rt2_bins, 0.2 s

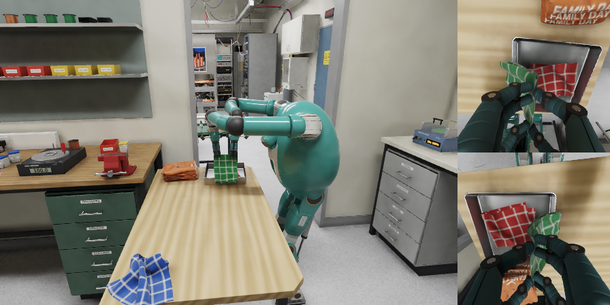R 358 -55 168, 11 0 -99, 0 100 0, 0, tips 0 -7 142, 12 8 144, -12 6 144. L 445 -61 167, -11 -1 -99, -1 -100 1, 0, tips 0 8 143, 12 -8 144, -12 -8 144. Base. Camera 449 1385 668, -5 -95 -32, -100 5 -2

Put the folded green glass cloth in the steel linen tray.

0 128 117 120 128 128 128 255 128 128 128 128 128 128 128 128 128 127 117 120 128 128 128 255 128 128 128 128 128 128 128 128 128 128 128 128
